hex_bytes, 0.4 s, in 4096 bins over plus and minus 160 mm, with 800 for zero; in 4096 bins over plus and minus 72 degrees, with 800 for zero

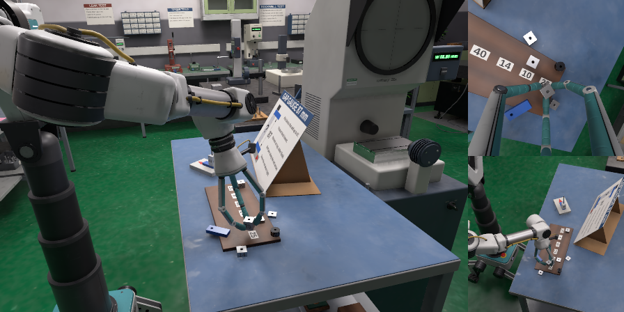R 22 448 645, 27 96 -9, 17 -14 -97, 24, tips 0 -18 199, 16 9 199, -17 10 199. Base. Camera 498, -1 38 92, 100 3 0

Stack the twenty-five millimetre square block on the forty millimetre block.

89354B45D89C8C46DCF2080080C8007E97FC8038197EF7F2800800800
